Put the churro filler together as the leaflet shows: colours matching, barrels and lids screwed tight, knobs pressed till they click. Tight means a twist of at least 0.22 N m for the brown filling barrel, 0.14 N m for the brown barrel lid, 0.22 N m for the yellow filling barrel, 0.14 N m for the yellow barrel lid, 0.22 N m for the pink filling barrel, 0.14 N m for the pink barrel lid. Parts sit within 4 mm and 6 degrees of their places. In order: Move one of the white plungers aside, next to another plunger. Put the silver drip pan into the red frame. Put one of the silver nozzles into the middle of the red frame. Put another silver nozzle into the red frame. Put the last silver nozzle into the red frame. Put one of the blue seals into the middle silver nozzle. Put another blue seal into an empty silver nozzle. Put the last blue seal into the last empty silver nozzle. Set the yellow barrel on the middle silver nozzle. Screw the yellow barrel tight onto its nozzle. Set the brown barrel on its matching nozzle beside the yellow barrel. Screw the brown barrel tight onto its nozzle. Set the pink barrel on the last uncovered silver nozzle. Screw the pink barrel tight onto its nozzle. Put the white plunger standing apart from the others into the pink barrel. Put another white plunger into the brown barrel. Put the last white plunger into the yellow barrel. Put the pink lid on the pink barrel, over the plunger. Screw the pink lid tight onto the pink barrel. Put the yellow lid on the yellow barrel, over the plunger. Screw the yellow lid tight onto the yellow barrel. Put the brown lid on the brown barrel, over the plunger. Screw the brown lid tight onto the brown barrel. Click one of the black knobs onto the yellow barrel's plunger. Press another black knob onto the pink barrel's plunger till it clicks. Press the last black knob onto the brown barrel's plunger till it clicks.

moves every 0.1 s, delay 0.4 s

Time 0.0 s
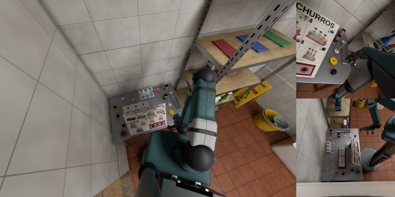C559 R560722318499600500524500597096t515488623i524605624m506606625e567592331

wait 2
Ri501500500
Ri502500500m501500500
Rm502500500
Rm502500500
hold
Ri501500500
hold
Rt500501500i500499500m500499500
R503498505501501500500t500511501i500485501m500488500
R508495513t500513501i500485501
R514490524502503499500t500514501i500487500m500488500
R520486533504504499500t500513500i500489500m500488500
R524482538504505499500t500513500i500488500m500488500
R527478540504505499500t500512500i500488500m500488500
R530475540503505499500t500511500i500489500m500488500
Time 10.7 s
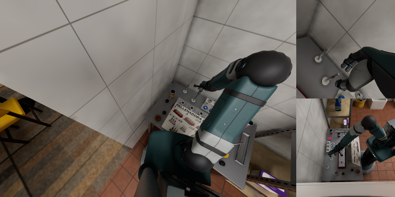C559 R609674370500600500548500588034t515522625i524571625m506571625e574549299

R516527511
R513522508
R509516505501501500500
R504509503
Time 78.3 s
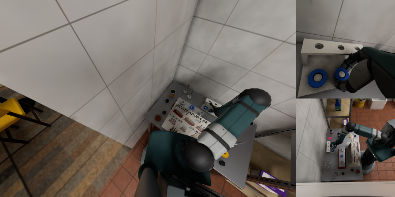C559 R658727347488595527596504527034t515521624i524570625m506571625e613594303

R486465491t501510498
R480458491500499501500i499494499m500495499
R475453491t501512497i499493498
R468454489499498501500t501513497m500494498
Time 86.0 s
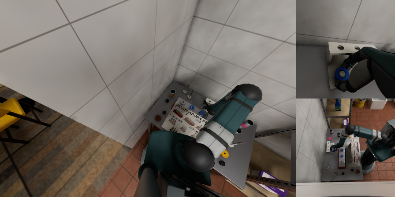C559 R645727355486593534596504529036t515521624i524572626m507572625e608594309

R500498500
R499491498m499494499
R497483497
R491475495
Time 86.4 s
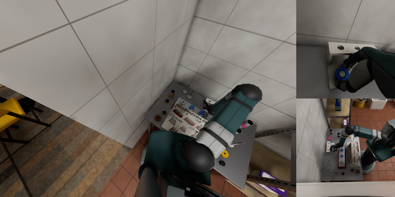C559 R645727355486593534596504529034t515522624i524570625m507571625e608594309

R485470495500498500500m500494498
R477464498500497500500
R470460502500495500500
R464461504500494500500
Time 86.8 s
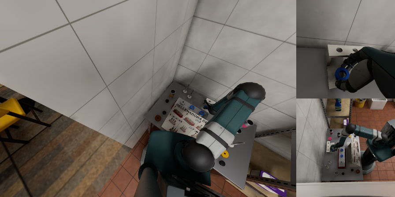C559 R644723354486593534596504529033t515522624i524570625m506571625e607591308

R459464504499493501500
R455469505499492501500
R452473505499491501500
R449477506499490501500
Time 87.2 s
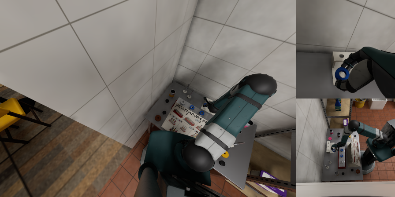C559 R632706354484593533594503535033t515522624i524570625m506571625e599572306

R448480506499490501500
R447484506499489501500
R448487506499489501500
R449492506499489501500
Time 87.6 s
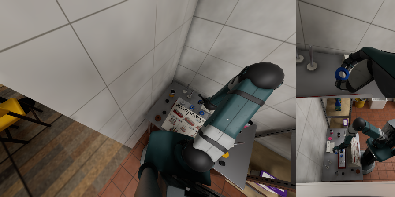C559 R614694355480593529589505546033t515522624i524570625m506571625e587560304

R453497505499490501500
R462503505500492501500
R473506504500494501500
R485506502
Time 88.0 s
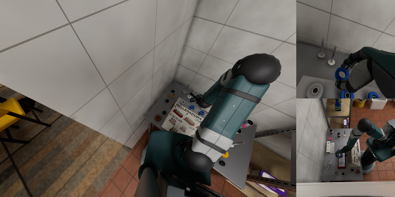C559 R593688357475594525580506559033t515522624i524570625m506571625e575553304

hold
R498500501500499500500
R499500500
hold
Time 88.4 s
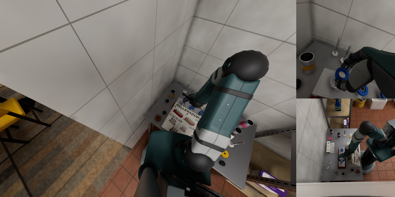C559 R582690357472594522575507566033t515522624i524570625m506571625e571554307

R500502500
R500508501
R500515501
R500519501
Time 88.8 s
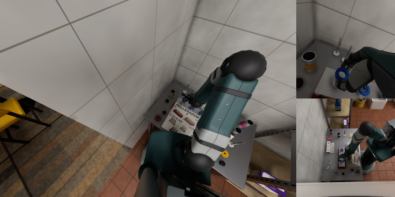C559 R581690358472594522574507567033t515522624i524570625m506571625e570554307

R500519501
R500517500
R500513500
R500507500
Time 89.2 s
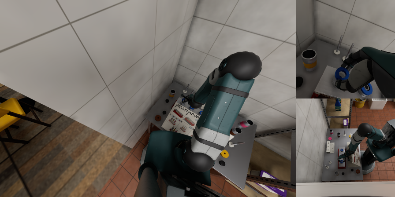C559 R581695358472594522574507567033t515522624i524570625m506571625e572559311

hold
Rt500512498
hold
Rt500509498i500495499m500495498
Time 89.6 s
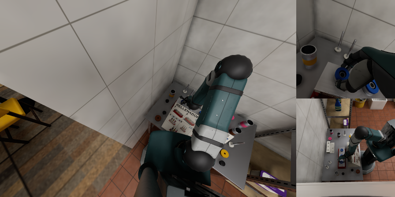C559 R581701358472594522574507567033t515522624i524570625m506571625e573563315

Rt500503500i500498500m500498500
Rt501499500i500501500m500501500
Rt501497500i500503500m500503500
Rt501495500i500505500m500505500
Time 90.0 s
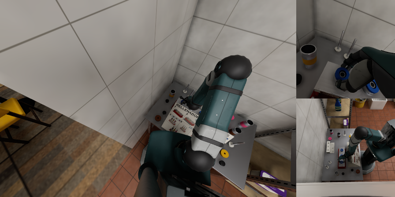C559 R581701358472594522574507567033t515522624i524570625m506571625e573564315

Rt500493500i500508500m500508500
Rt500495500i500506500m500506500
Rm500503500
hold
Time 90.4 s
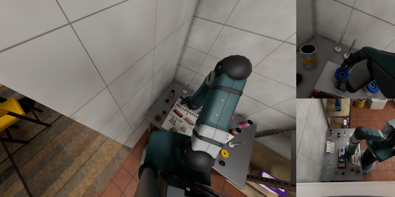C559 R581701358472594522574507567040t515519624i524573625m506574625e573564315

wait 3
R500492500t500489500i500511500m500511500
R499485503500498499500
R492484514499491496500t500491500
R485488527497484493500
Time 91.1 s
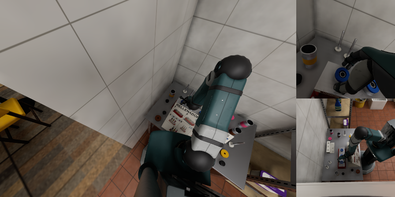C559 R581701358472594522574507567050t515514624i524579625m506580625e573564315

R480495537496478490500
R477499542496475488500
R475503543496475488500
R475505542496476488500
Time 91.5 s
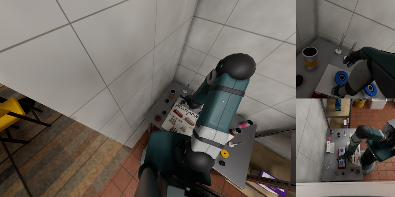C559 R579696362474595519569505573071t515504624i524590625m506590625e569559313

R476508538497478489500
R479509533498480490500
R483509526499485492500
R488507518500490495500
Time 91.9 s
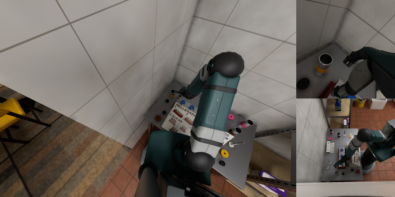C559 R572696376484599507544501590073t515503624i524590625m506591625e564561316

R493504509500495498500
hold
hold
hold
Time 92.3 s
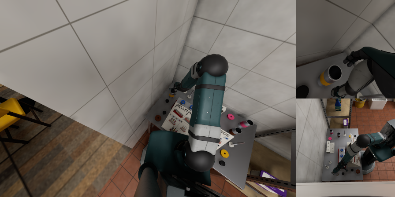C559 R564700390499600500516501599073t515503624i524590625m506591625e558569323

R500507501
R501514501
R501519501
R500520500
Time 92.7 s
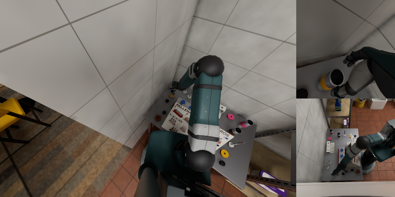C559 R563700392500600500513500599073t515503624i524590625m506591625e558569323

R500518500
R500515500
R500510499
hold
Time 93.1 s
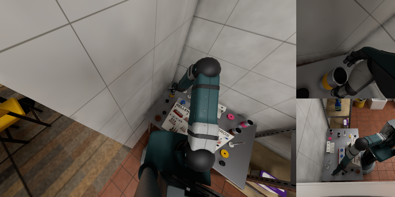C559 R563706392500600500513500599073t515503624i524590625m506591625e558573325

hold
hold
Rt500506500i500494500m500495500
hold
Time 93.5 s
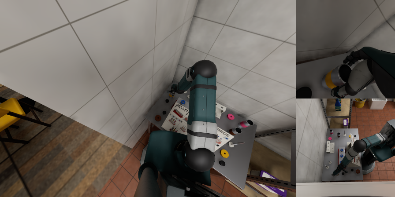C559 R563712392500600500513500599073t515503624i524590625m506591625e558578328

Ri500494500m500495500
Rt500505500i500494500m500495500
Rt500504500i500495500m500495500
Rt500504500i500495500m500495500
Rt500504500i500495500m500495500
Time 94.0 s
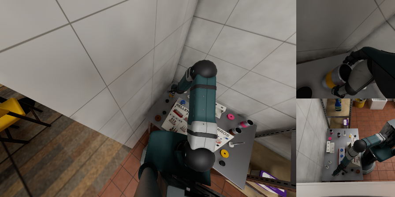C559 R563712392500600500513500599063t515508624i524585625m506586625e558578328

Rt500504500i500495500m500495500
Rt500504500i500501500m500495500
Rt500499500i499500500m501500500
Rt500508499i499495499m500497499
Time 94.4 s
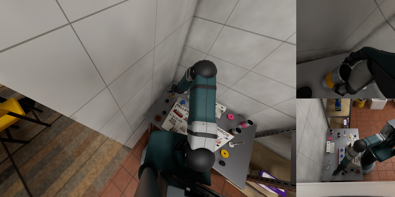C559 R563712392500600500513500599054t515512624i524580625m506581625e558578328

Rt501518497i499490499m500492498
R500498500t501524495i499488498m499488497
R500491500
R500480500t502524495i499487498m500487497
R501469500
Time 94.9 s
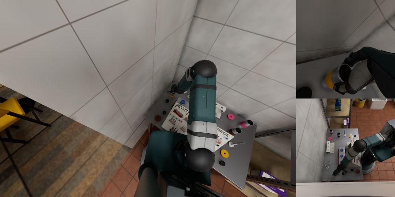C559 R563712392500600500513500599048t515515624i524577625m507578625e558578328

R501460500
R502453500500500500500
R505451498500501500500
R517455495500503500500
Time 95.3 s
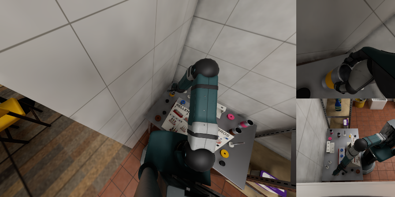C559 R563707392500600500513500599045t515516624i524576625m506577625e558575326

R530462490500506500500
R537472481499508500500
R537479472500509500500
R531484463500508500500
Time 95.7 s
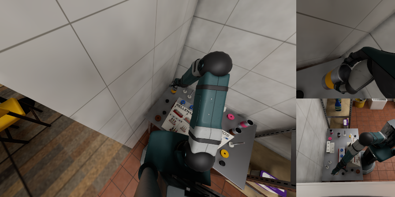C559 R566686391500600500515500599045t515516624i525576625m507576625e558559315

R526486456500508500500
R522489453499507500500
R521492452499507500500
R521497454499508500500
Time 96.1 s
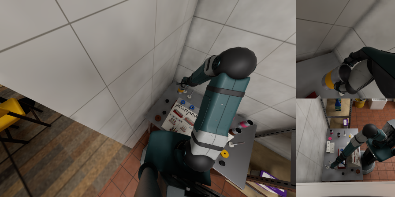C559 R579676381500600501527499596045t515516624i525576625m507576625e563550305

R523501456500509500500
R524504460500509500500
R524506464499509500500
R521506472499507500500
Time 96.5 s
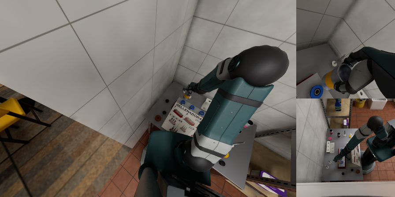C559 R587673364500600500536500593045t515516624i525576625m507576625e564544296

R516505480499505500500
R509503489500503500500
hold
R502500499
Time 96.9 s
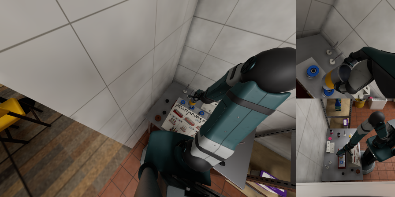C559 R596675347500600500548500588045t515516624i524576625m507576625e569541290

hold
hold
hold
R500503502498499501500
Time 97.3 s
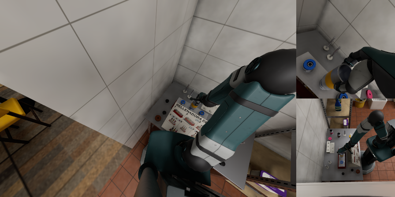C559 R598676344500600500551500586045t515516624i524576625m507576625e571542289

R501507504496499502500
R502510505495499502500
R503510505495499502500
R503510505496500502500
R503509505497500502500
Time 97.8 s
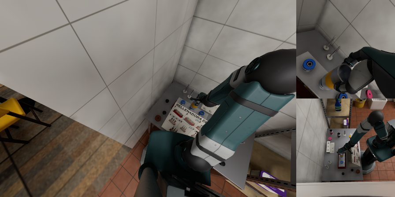C559 R599677345499600498550502586045t515516624i525576625m507576625e571543291

R502507503498500501500
R500505500
hold
R499500499
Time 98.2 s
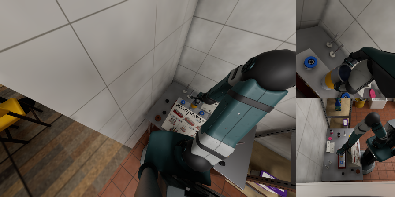C559 R600682347496600492549509586045t515516624i525576625m507576625e574546295

R498500497
R498500496501500500500
R498500496503500498500
R498501496505500497500
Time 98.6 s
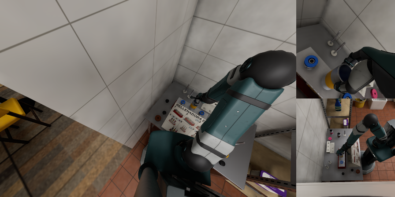C559 R600683347495599491549511586045t515516624i525576625m507576625e574547296

R497502496505500497500
R498503496505500498500
R499502498
R500502499
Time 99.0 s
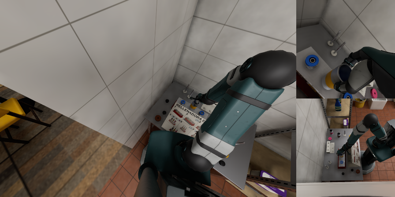C559 R599684346497600494549507587045t515516624i525576625m507576625e574547296

R500501499500500500500
hold
hold
R499500498t502518497i498490499m500491498
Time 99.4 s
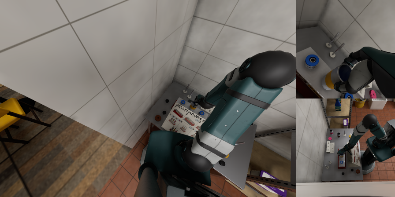C559 R598685345500600499550501587045t515516624i525576625m507576625e575547297

R499499497t501506499i499497499m500497499
R500498498497500502500t500499500i500501500m500501500
R500496500493500504500t500496500i500502500m500502500
R501492501488498506500t500494500i500504500m500504500
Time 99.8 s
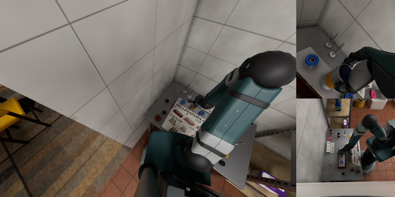C559 R599685345500600499550501587045t515516624i524576625m507577625e575548297

R501487503484495507500t500484500i500516499m500515499
R500484504480489506500t500480500i499524498m500524498
R498483505478481505500i499518499m500517499
R497485505477470503500t500493500i499506500m500506500
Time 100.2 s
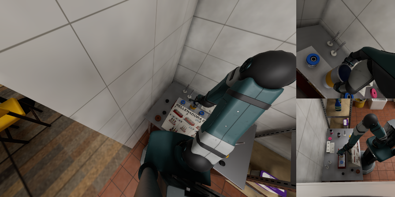C559 R598684344496599490549511587053t515513624i525580626m507581626e574546295

R495487504478460502500
R494489502481452502500
R493490499484447502500
R494492496489445502500i500499500
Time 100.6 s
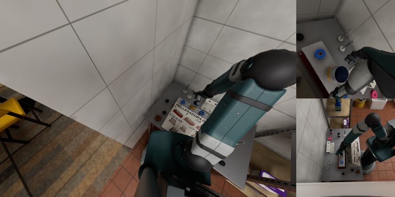C559 R598678345494593464530536588093t515494624i524602624m507602625e572545294

R496494493494445501500
R499495491497447501500
R501497490499448500500
R503499491500448500500
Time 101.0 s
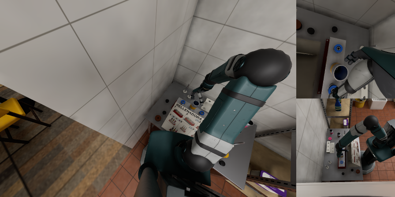C559 R597672344530581449462559571091t515494625i524600625m507600625e570547298

R504501492500449500500
R505502493499450500500
R506503494500451500500
R508504496500452500500
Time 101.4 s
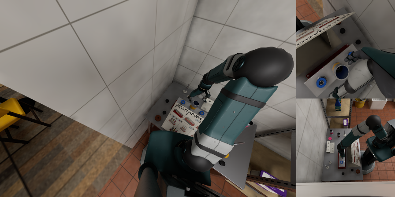C559 R598671342558580483424560524091t515494625i524599625m507600625e568544295

R508505498500453500500
R508505499500458500500
R507504501500466500500
R508504506500480500500
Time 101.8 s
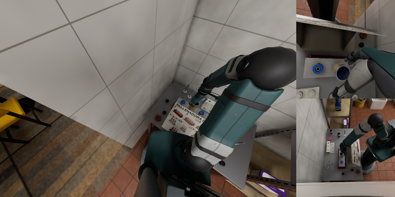C559 R600672341557580519424560475091t515494625i524599625m507600625e568543293

R508504509500496500500
R504503506500514500500
R498501500500530500500
R495500498500544500500
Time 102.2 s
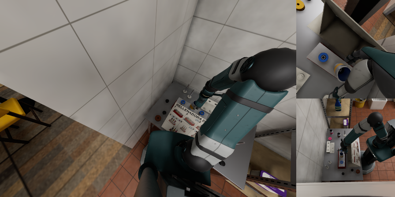C559 R603674343538580547450560438091t515494625i524599625m507600625e570543293

R493500499500553500500m498497501
R492501501501557500500
R493500502501559499500m498496501
R495500504501559500500m497496501
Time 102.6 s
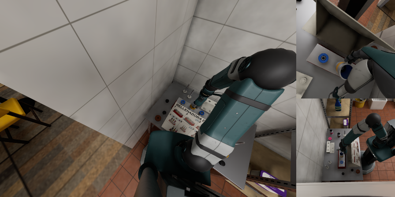C559 R604675343552580530431560459092t515494625i524599625m508602625e571545295

R497501504500559500500m497495501
R499501505500558500500
R500501504501559500500m498493500
R501501502501559500500
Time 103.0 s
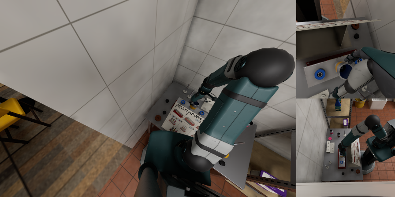C559 R601675341558580483423560522092t515494625i524599625m507603625e570546298

R502501501500559500500m499492501
R502501500500559500500
R502501499500559500500i500499501m499491501
R502500497500559500500m499490501
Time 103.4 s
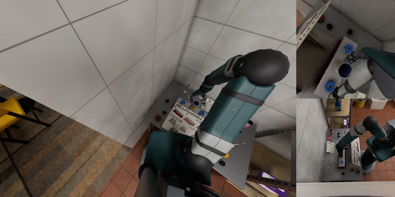C559 R599675341533580449457560567092t515494625i524599625m506603625e572548299

R501500496500558501500
R500501495499558501500i500497501m499490501
R498501495499559501500i500496501m500490501
R497501495499559501500i499495501m500490501
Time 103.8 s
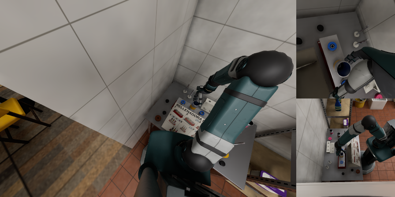C559 R597675342479580444528560575094t515494625i524602625m506602625e575549298

R496501495499559501500i499494501
R495501496499558501500m500491500
R493501497499558501500i499493501
R492501498499558501500i499493502m501493500
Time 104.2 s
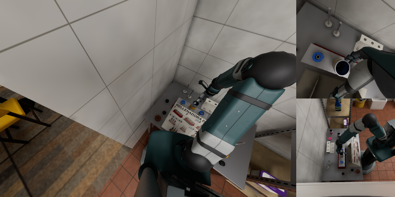C559 R597675343447580472571560538093t515494625i525603625m505600625e576547296

R491500500499558500500i499492502
R492500503500558500500m501496500
R492501505500558500500i498491502m501498500
R494501507500558500500i498490502m501500500
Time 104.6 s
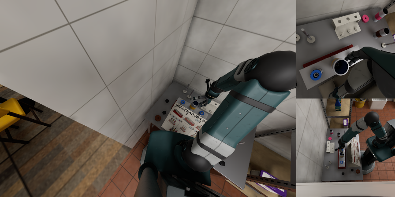C559 R595675344445580525573560467091t515494625i525603624m505596625e574545293

R495501509500557500500m501502500
R497501509500549500500i499490502m500505500
R498500509500538500500i499490502m500505500
R500500506500522500500
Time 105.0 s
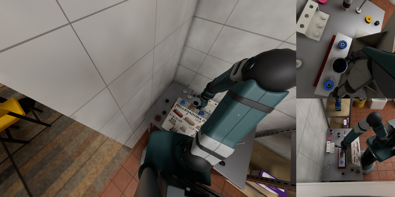C559 R594675346481580557525560424089t515494625i524602625m506594625e570543293

R501500504501509500500i500490502m500502500
hold
hold
R499496497
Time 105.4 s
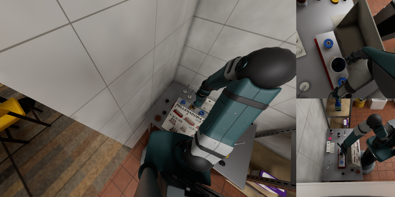C559 R595676348513580558482560422091t515494625i523600625m507599626e568544295

R498493492501498500500
R500490490501486500500
R503490492500471500500i501497501
R505492496500457500500i501505499
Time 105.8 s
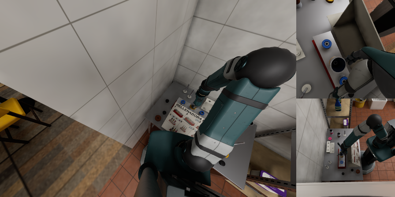C559 R595676348514580558480560422091t515494625i523599625m507600626e568544295

R506495499500448500500i500508499
R506498499500443500500
R506499499500443500500i500504499
R507500500500443500500
